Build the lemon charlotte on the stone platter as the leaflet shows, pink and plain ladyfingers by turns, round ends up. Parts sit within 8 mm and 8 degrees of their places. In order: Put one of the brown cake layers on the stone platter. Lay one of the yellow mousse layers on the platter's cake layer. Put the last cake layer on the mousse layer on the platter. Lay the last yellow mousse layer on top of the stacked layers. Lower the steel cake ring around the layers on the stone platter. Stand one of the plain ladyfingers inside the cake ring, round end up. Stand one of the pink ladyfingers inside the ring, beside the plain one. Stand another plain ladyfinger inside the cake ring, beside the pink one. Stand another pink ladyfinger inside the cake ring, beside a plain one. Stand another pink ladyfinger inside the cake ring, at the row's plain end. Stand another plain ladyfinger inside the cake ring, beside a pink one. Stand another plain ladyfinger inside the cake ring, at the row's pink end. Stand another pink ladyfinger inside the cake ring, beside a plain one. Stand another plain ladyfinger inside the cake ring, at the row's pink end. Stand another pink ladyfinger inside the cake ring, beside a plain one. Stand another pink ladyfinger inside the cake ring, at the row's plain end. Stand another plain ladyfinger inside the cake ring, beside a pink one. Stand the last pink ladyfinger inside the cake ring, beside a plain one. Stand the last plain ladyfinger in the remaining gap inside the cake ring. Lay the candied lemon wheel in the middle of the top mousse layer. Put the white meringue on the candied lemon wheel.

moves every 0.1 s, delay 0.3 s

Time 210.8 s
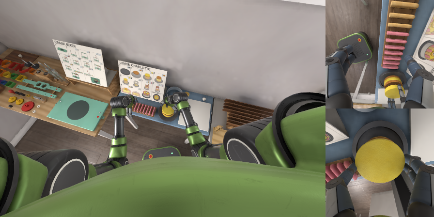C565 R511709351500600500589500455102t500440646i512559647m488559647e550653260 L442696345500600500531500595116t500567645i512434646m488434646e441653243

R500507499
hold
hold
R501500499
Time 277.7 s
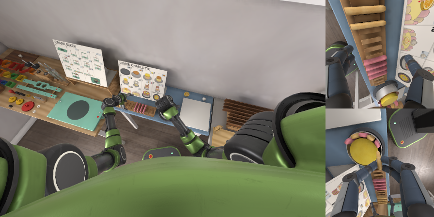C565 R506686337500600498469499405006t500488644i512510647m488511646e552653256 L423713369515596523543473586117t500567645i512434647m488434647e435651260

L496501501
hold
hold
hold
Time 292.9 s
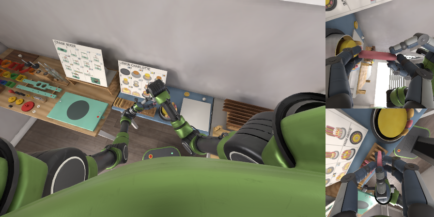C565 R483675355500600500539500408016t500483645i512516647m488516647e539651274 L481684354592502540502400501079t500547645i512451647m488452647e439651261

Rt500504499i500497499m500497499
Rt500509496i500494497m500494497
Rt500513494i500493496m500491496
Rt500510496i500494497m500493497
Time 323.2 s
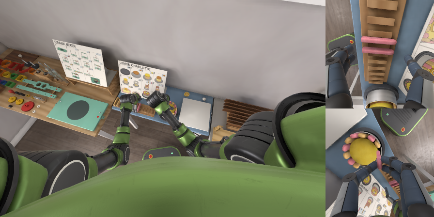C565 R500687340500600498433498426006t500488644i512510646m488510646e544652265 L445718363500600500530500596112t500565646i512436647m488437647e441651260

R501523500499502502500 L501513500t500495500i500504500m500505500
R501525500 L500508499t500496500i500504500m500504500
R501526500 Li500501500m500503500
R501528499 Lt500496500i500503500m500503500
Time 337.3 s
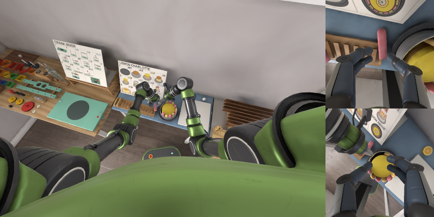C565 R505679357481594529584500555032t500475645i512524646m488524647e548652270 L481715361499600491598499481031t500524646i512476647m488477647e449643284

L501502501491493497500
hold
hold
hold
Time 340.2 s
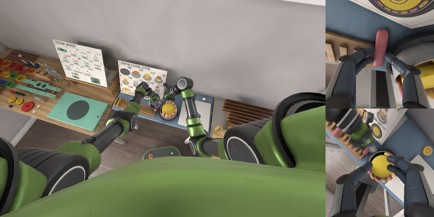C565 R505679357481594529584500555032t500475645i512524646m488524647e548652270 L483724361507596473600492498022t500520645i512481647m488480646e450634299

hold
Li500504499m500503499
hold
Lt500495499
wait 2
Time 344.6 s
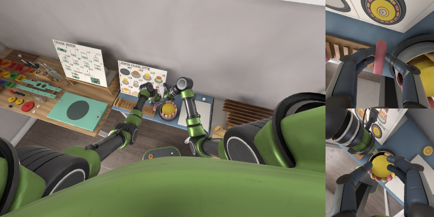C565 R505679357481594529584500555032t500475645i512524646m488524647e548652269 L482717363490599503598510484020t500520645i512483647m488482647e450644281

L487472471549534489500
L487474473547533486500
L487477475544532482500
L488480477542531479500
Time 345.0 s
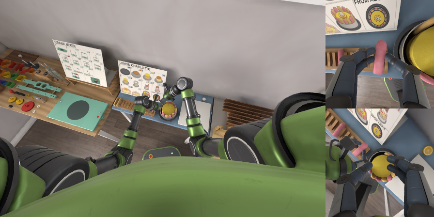C565 R505679357481594529584500555032t500475645i512524646m488524647e548652270 L480709357497589545590521463020t500520645i512483647m488482647e443652251

L488482478540531474500
L488483479539532470500
R498500499 L492484485535529469500
R495500497500499500500 L499486495529524472500
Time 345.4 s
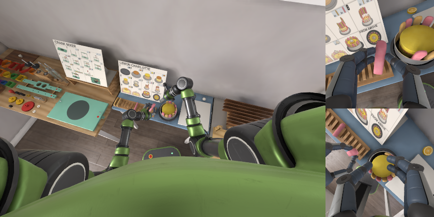C565 R505679357481594529584500555032t500475645i512524646m488524647e548652270 L477700349536553577576531443020t500520645i512483647m488482647e441652231

R483500492499496501500 L509490508520517479500
R467499484498492503500 L518493520512510487500
R458499480498490503500 L522496524
R457498479498490503500 L520498522
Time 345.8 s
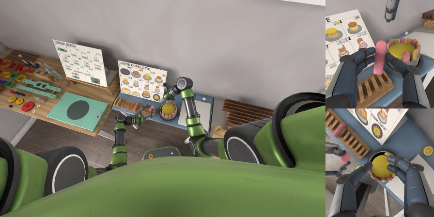C565 R504679357481594529583500555032t500475645i512524646m488524647e548652270 L475695344570508571566532432020t500520645i512483647m488482647e442653238

R467498484498493503500 L514499514
R480498490 L508499508
R491499495499498501500
hold
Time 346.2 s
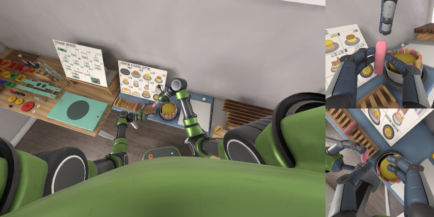C565 R494679352477594525578503562032t500475645i512524646m488524647e546652270 L481693350576492565563532429020t500520645i512483647m488482647e440653250

L501500499
hold
hold
hold
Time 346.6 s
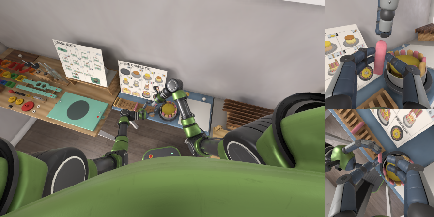C565 R488679350475594523576505565032t500475645i512524646m488524647e546652271 L483693352576492565563531429020t500520645i512483647m488482647e440652252

hold
R500502500
R499506501
R497512503
R496516504
R496516504
R497513503
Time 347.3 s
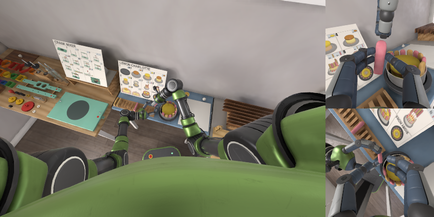C565 R488680350475594523576505565032t500475645i512524646m488524647e545652271 L483693352576493565563531429020t500520645i512483647m488482647e440652252

R498508501
R499504500
hold
hold
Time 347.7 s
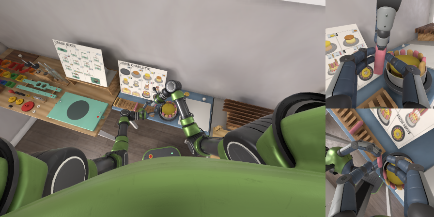C565 R487684352475594523576505565032t500475645i512524646m488524647e545651272 L483693352576493565563531429020t500520645i512483647m488482647e440652252

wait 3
Rt500505500i500495500m500494500
hold
Rt500505500m500494500
Rt500505500i500495500m500494500
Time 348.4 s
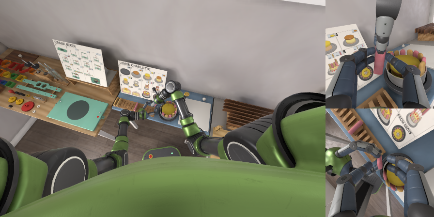C565 R487686352475594523576505565032t500475645i512524646m488524647e545651272 L483693352576493565563531429020t500520645i512483647m488482647e440652252

Rt500505500i500495500m500494500
Rt500505500i500495500m500494500
Rt500505500i500495500m500494499
Rt500505500i500495500m500494499
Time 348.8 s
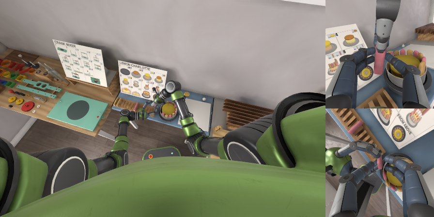C565 R487686352475594523576505565021t500481645i512519646m488517647e545651272 L483693352576493565563531429020t500520645i512483647m488482647e440652252

Rt500505500i500495500m500497500
Rt500499500i500495500m500499500
Rt500502499i500499499m500498499
Rt500507497i500496498m500494497
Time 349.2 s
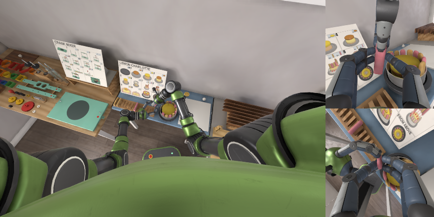C565 R487686352475594523576505565010t500486645i512514647m488512647e545651272 L483693352576493565563531429020t500520645i512483647m488482647e440652252

Rt500512495i500494497m500491496
Rt500514494i500491496m500489495
hold
Rt500512495i500491496
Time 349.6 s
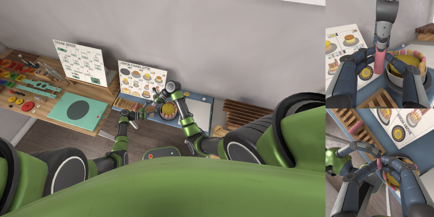C565 R487686352475594523576505565008t500486646i512511647m488511647e545651272 L483693352576493565563531429020t500520645i512483647m488482647e440652252

Rm500489496
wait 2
Lt500497499i500502500m500503499
L499500498t500499500i500501500m500501500
R501499500 L494500494t500502500i500499500m500498500
R502499501 L488500490498497502500t500503500i500497500m500497500
R505499504500504500500 L477503489494489505500t500504500i500496500m500496500
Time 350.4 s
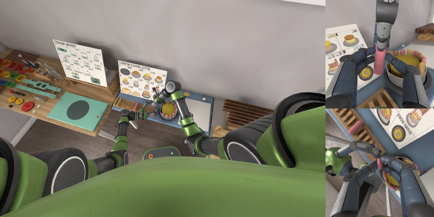C565 R487686352475594523576505565005t500488645i512511646m488511647e545651272 L483693352576493565563531429020t500520645i512483647m488482647e440652252

R508498507499510499500 L467505493489480509500t500508500i500491500m500491500
R512498510497524497500 L458509500483468513500t500515500i500484500m500484500
R514496511494537495500 L452511508477459515500t500522500i500478500m500478499
R515496512491550494500 L448513514472452515500t500526500i500474500m500475499
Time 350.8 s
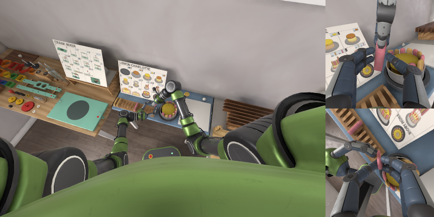C565 R487686352475594523576505564005t500488645i512511646m488511647e545651272 L480694350574495567565531431026t500523645i512480647m488479647e440653248

R515495512490557495500 L445512517469449512500t500527500i500472499m500473499
R515495513489561496500 L445511518468449508500t500523499i500475499m500475499
R515495513488562498500 L446510519468450504500t500515499
R516495514488563501500 L447510520469450499500
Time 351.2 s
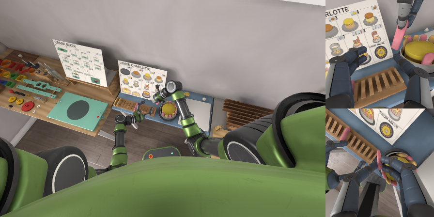C565 R491685356487596524593504537005t500488645i512511646m488511647e545652271 L466698353544521587582530451068t500544646i512459647m488459647e443652233

R516495513489562503500 L448510522470450495500
R515498512490559504500 L447512522470450491500
R514501511491553505500 L445512523470449487500
R510505508494540504500 L443514523471448482500
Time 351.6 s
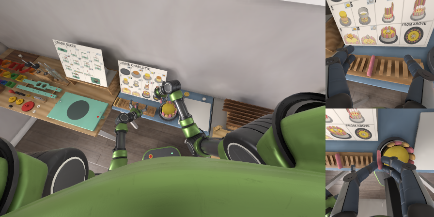C565 R496684360502599516598501481005t500488645i512511646m488511647e545652272 L450703358501551586595526484113t500566645i512436647m488435646e443652230

R507508505496526503500 L441514524473447478500
R503507502498514501500 L440515524476447474500
L439515523479448471500
L439515522484449469500
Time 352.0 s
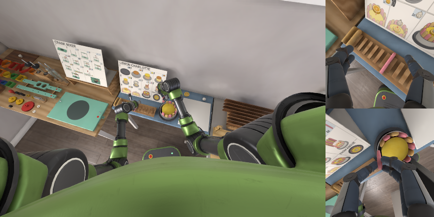C565 R501684363503600502570499428005t500488645i512511646m488511647e544651273 L433707365469576557594519527116t500567645i512434647m488434646e441653245

R500500498 L440514520488451469500
L449511516493458473500
L461508512496467479500
L476505507498479487500
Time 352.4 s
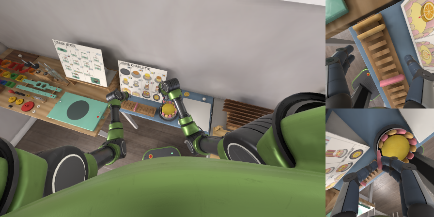C565 R502686364502600499556498417005t500488645i512511646m488511647e544651273 L412714372475596513566508575116t500567645i512434647m488434646e435649268

hold
hold
hold
hold
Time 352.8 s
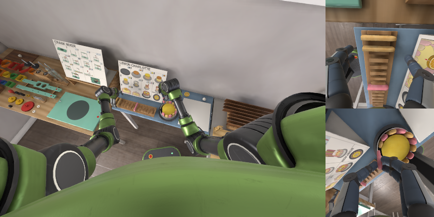C565 R502686364502600499556498417005t500488645i512511646m488511647e544651272 L400717376496600500535501593116t500567645i512434647m488434646e426643281

hold
hold
hold
hold
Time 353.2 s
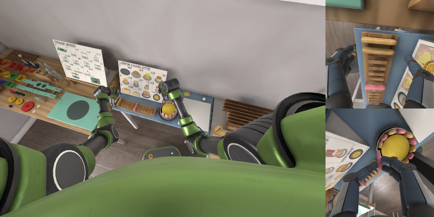C565 R502686364502600499556498417005t500488645i512511646m488511647e544651273 L398718377500600500530501596116t500567645i512434647m488434646e425643282

L502499499
hold
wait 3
Rt500511496m500488495
hold
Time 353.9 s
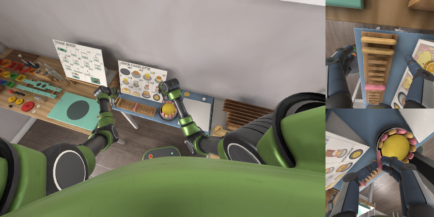C565 R502686364502600499556498417005t500488645i512511646m488511647e544651273 L398718377500600500530501596116t500567645i512434647m488434646e425643282

hold
R501501499499499500500 L501502499t500491500i500509500m500510500
R501504500498499500500 L501505499t500487500i500512500m500513500
R501510500497498500500 L501511499t500487500i500512500m500513500
R500516500497498500500 L500515499t500488500i500512500m500512500
